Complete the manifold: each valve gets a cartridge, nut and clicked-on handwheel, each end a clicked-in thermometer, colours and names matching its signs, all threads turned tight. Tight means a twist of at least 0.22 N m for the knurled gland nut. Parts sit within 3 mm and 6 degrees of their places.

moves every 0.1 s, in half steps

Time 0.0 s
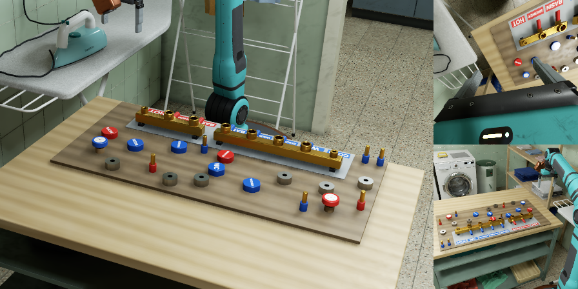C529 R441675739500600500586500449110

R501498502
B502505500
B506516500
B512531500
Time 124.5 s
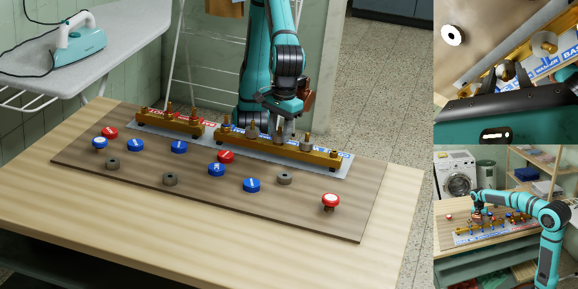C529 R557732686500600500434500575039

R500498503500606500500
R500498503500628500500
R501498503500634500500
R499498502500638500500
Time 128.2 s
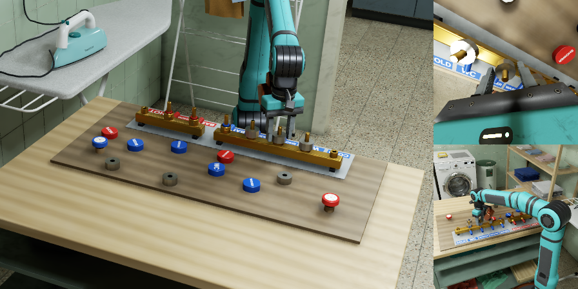C529 R557732686500600500405500467049

R501498503499366502500
R501498503499360502500
R500496503497358500500
R499496503499358498500
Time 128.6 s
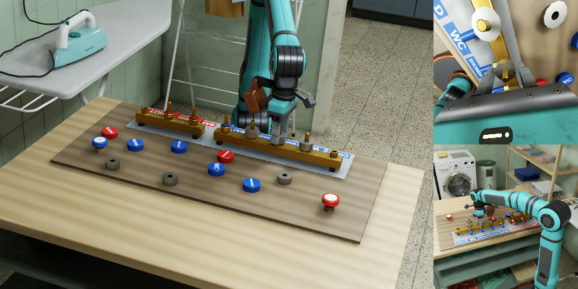C529 R558732686500600500464500407049

R499496503500358500500
R498498502500358500500
R500498502500358500500
R499498502500358500500
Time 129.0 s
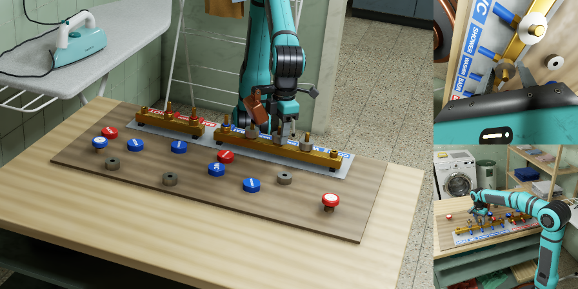C529 R557732686500600500536500407049

R501496503498360499500
R500496503498360499500
R498496504499358498500
R499498503500358500500
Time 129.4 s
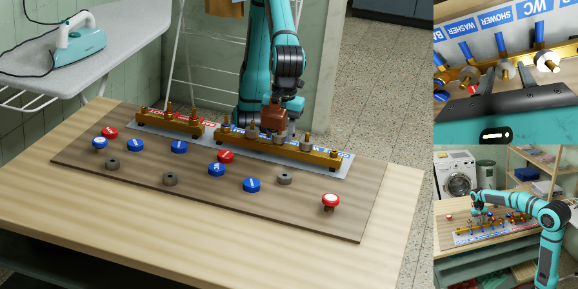C529 R558732686500600500596500474049

R499498502498358501500
R500498502498358500500
R500498502500358500500
R499498504500358500500
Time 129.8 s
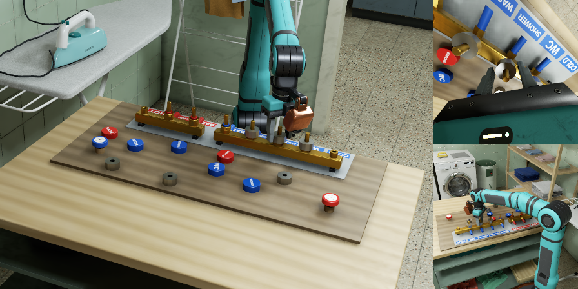C529 R558732686500600500584500554049

R499498502500358500500
R499496501500384500500
R499496503500428500500
hold
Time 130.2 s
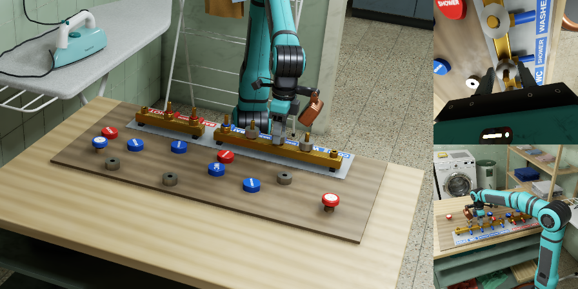C529 R558732686500600500529500596049

hold
R499498502500500500460
R499498502500500500460
R499498502500500500460
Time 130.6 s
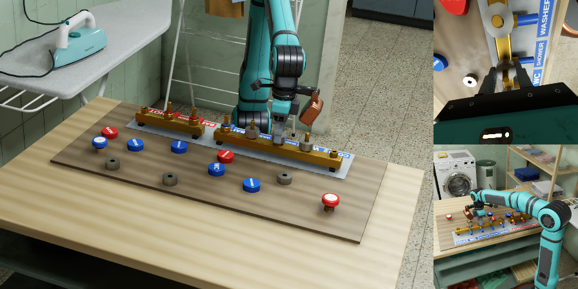C529 R558732687500600500526500597039

R500498500500500500490
R500498500500526500490
R500498500500570500490
R498498501500612500500
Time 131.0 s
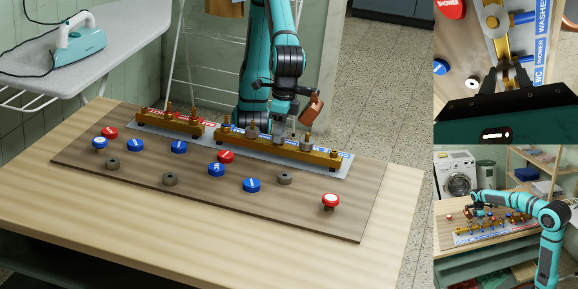C529 R558732687500600500539500592039

R498498501500634500500
R498498501500642500500
R499498501500642500500
R499498502500644500500
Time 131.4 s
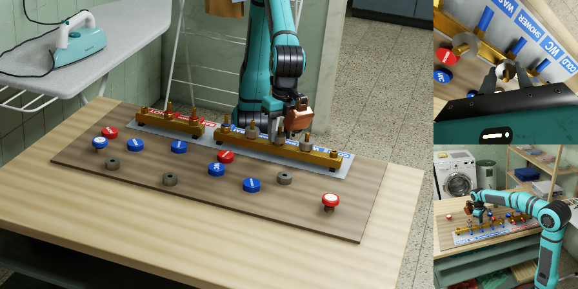C529 R558732687500600500593500537039

R499498502500644500500
R500498500500644500500
R498498500500642500500
R498498500500642500500
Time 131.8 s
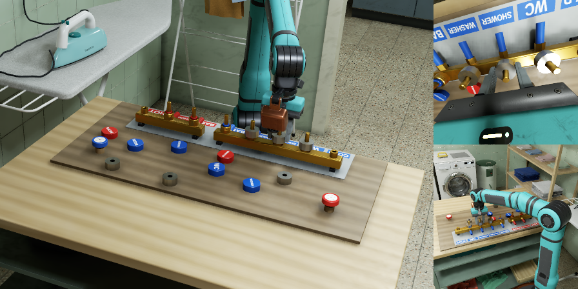C529 R558733687500600500590500456039

R498498501500644500500
R498498501500644500500
R499498502500644500500
R499498502500644500500
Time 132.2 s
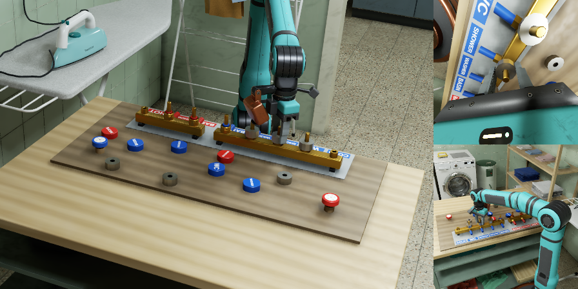C529 R558733687500600500527500404039

R498498501500644500500
R498498502500642500500
R498498500500642500500
R498498501500642500500
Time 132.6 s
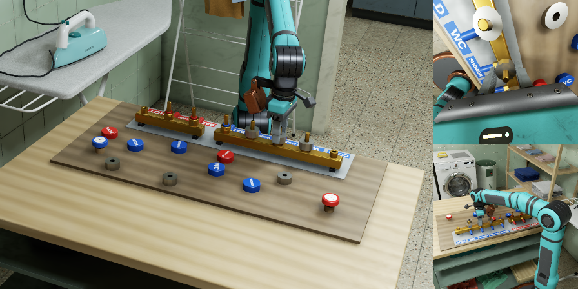C529 R558733686500600500447500415039

R498498501500644500500
R499498501500620500500
R499498502500574500500
R499498502500532500500
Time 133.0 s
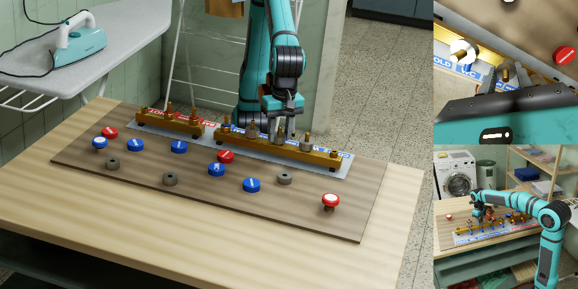C529 R558733686500600500406500466039

hold
hold
hold
R498498501500500500510
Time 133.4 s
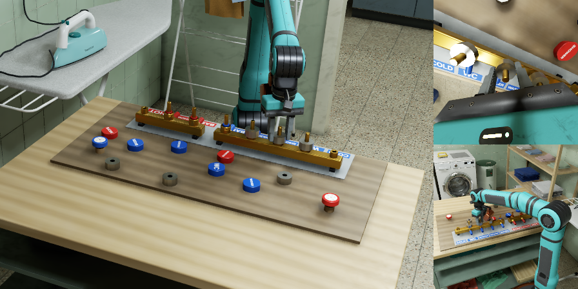C529 R558733686500600500403500474039

hold
hold
hold
R501496504500494500500
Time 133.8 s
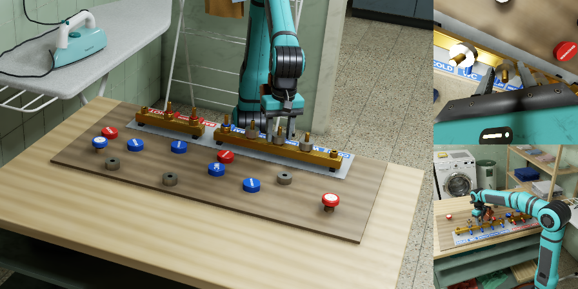C529 R557733686500600500404500474049

R501496502500454500500
R499496502500410500500
R499498502500374500500
R499498502500362500500
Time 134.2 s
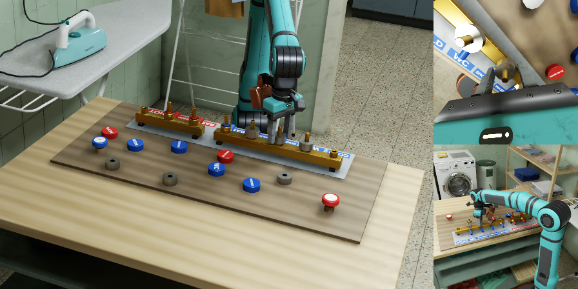C529 R557733686500600500422500437049

R500498503500358500500
R500496503498358501500
R499496503498358501500
R499496502498358501500
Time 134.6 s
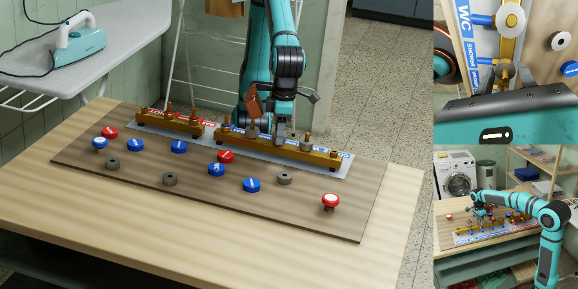C529 R558733686500600500495500400049

R500498502500358500500
R500498502500358500500
R499498504500358500500
R500496504500358500500
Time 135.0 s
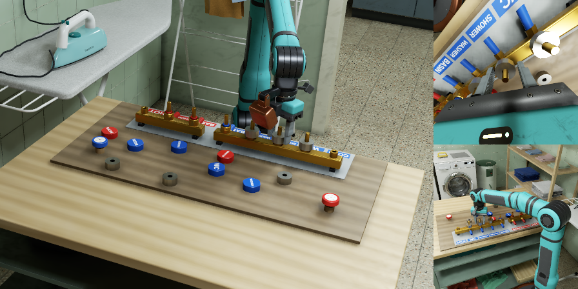C529 R558733686500600500578500437049

R499496504500358500500
R499498503500360500500
R499498503499360498500
R500498502500358498500
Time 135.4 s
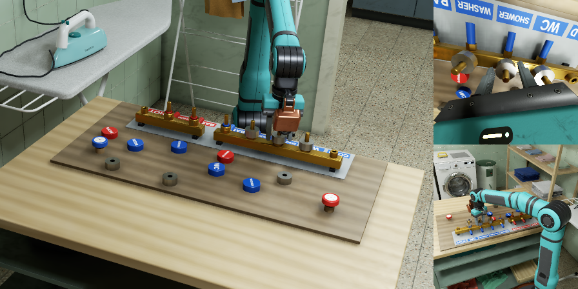C529 R558733686500600500599500515049

R500496502500358500500
R499496502500358500500
R499498502500358500500
R499498502500366500500
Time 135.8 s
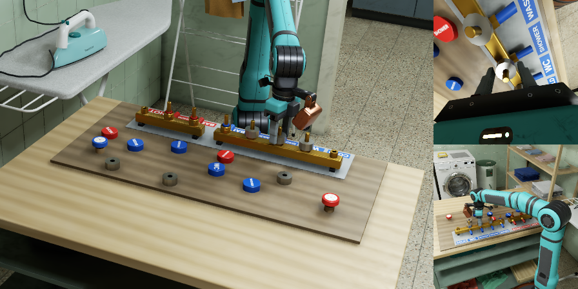C529 R558733686500600500555500584049

R500498503500404500500
hold
hold
R499498502500498500460
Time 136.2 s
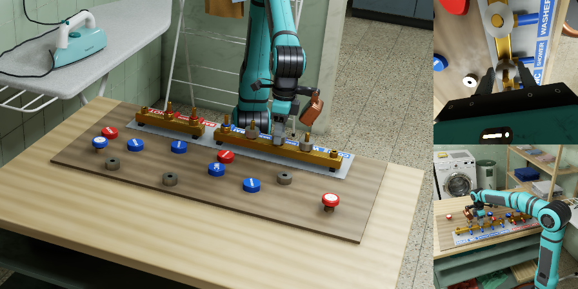C529 R558733686500600500526500597049

R499498502500500500460
R499498502500500500460
hold
R498498501500508500500
R498498501500546500500
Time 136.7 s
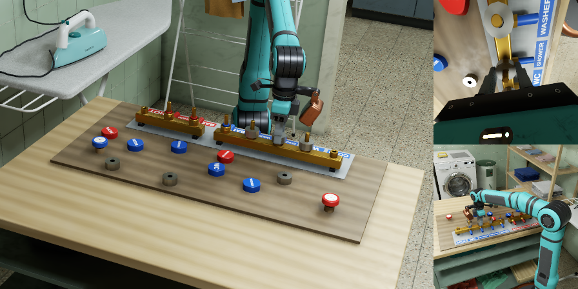C529 R558733686500600500527500596039

R498498501500590500500
R498498501500626500500
R498498501500638500500
R498498501499642498500
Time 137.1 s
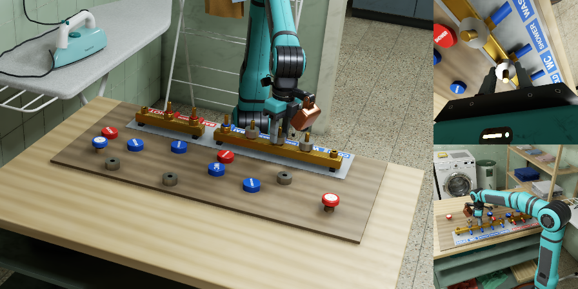C529 R558733686500600500577500564039

R499498502498642499500
R499498502498644499500
R499498502498644499500
R498498502500644500500
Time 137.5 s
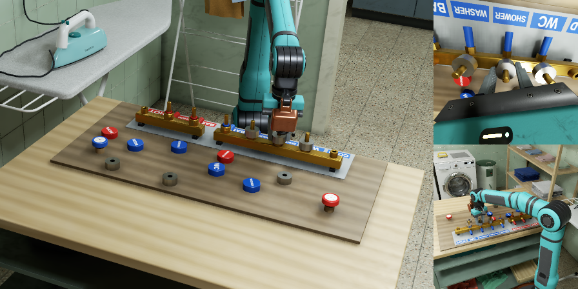C529 R558733686500600500600500497039

R498498502500642500500
R498498501500642500500
R498498501500642500500
R499498501500642500500
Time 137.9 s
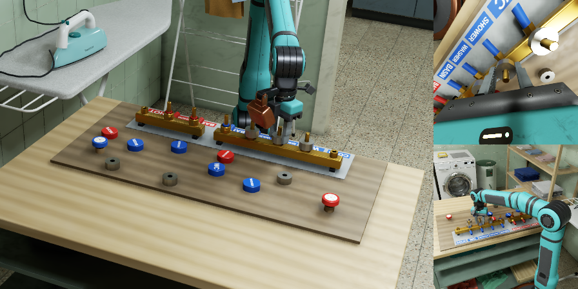C529 R558733686500600500556500417039

R499498502500640500500
R499498502500640500500
R500498502500642500500
R498498502500642500500
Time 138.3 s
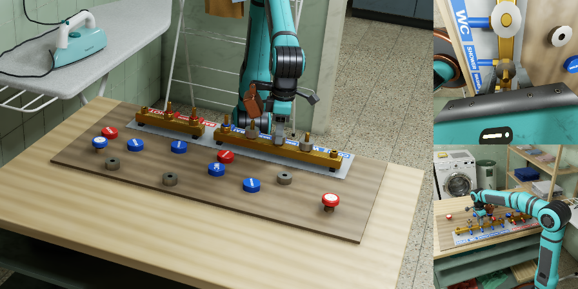C529 R558733686500600500486500401039

R498498500500634500500
R498498501500596500500
hold
hold
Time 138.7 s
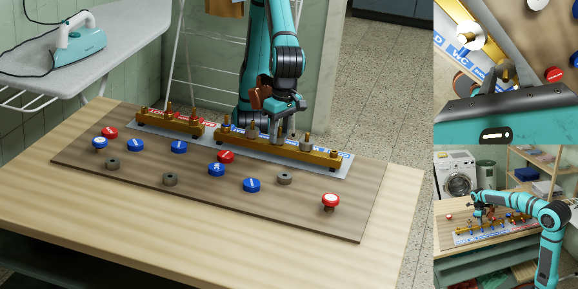C529 R558733687500600500425500434039

hold
hold
R499498502500504500517
hold
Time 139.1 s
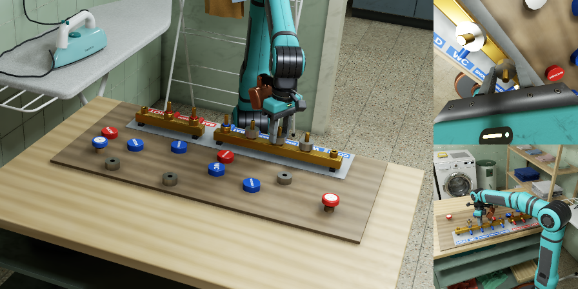C529 R558733687500600500424500435041

hold
hold
R500490503
R500468503
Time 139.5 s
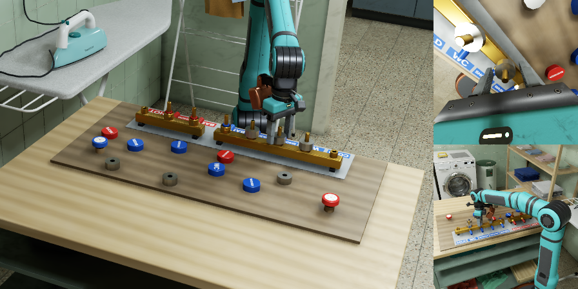C529 R557733686500600500423500436056

R499440502500494500500
R501418496500470500500
R501412483500440500500
R504440452500408500500
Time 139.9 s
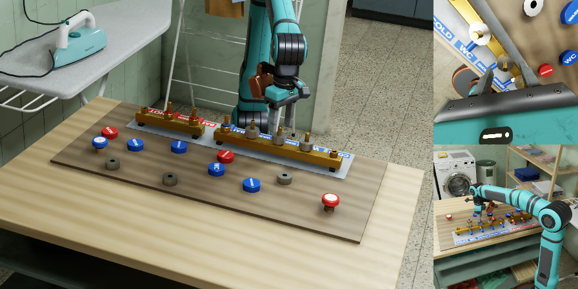C529 R558722685500600500433500426056

R504474421500384500500
R506516397500370500500
R508546389500364500500
R508562396498364500500
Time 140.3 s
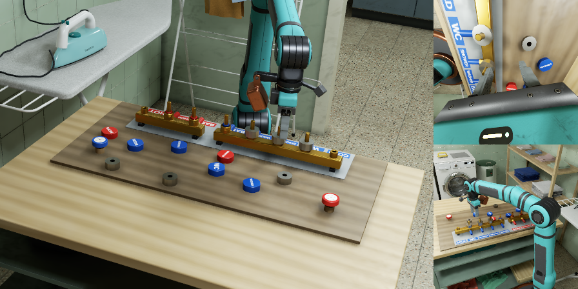C529 R559721670500600501499501400056

R509568404498364500500
R506558426498366500500
R505542446498376499500
R502522472498412499500
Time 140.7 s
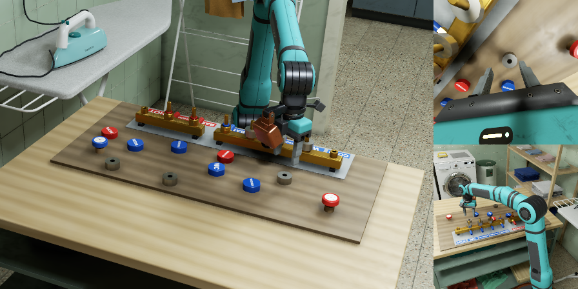C529 R560732655500600501570501428056

R500508489499454499500
hold
hold
hold
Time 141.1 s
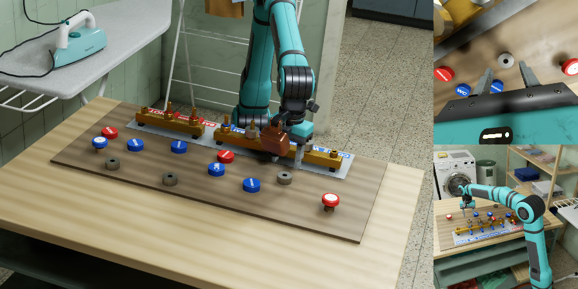C529 R560733654500600500583500444056

hold
R499518503
R499540503
R499556503
R499558503
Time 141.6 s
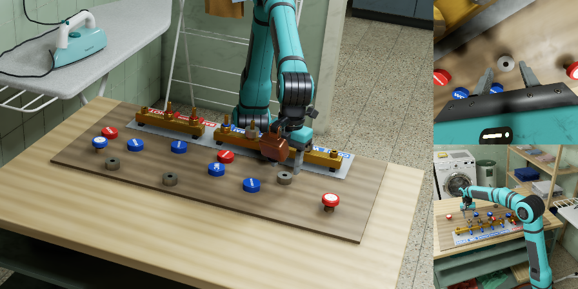C529 R560739654500600500583500444056

R499544503
R499530503
R499514503
hold
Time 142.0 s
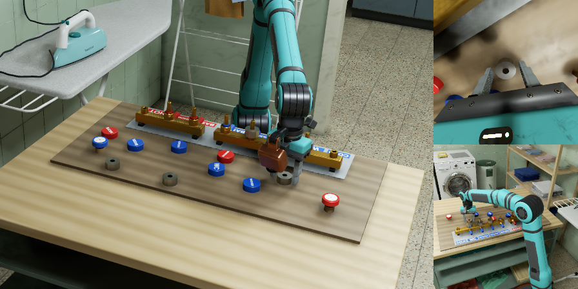C529 R560746654500600500583500444056

hold
R499498503500500500460
R498496501500500500460
R498496501500500500460
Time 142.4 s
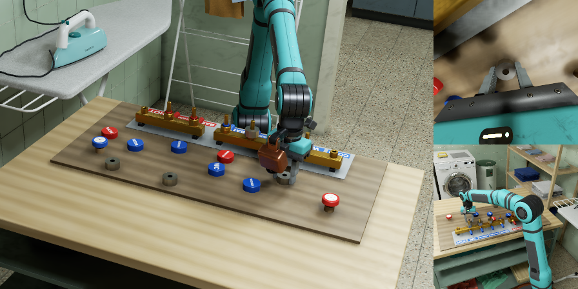C529 R560746654500600500583500444039

R499496503500500500490
R499496503500500500490
R499496503500500500490
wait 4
R499470503498494501500
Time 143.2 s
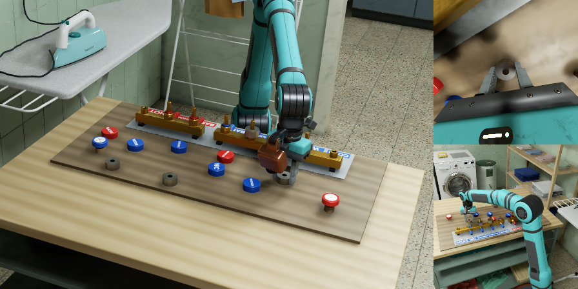C529 R560746654500600501583500444039

R499444506498480501500
R490426514499444498500
R481426526499406498500
R463434546500380500500
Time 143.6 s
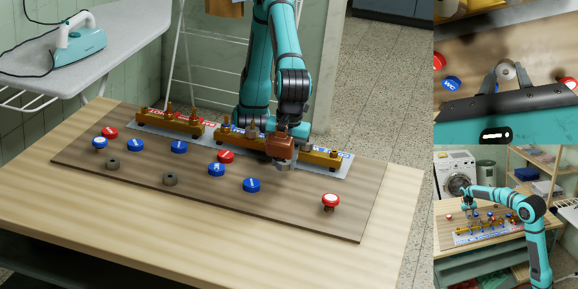C529 R558735656500600500597500477039

R449442562500372500500
R440446575500372500500
R436448577500372500500
R436448577500374500500
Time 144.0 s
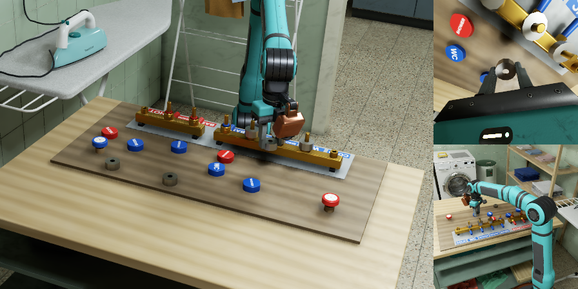C529 R548726668500600499587500550039

R436450576500374500500
R436454577502374501500
R435458580501374501500
R434466582501374502500
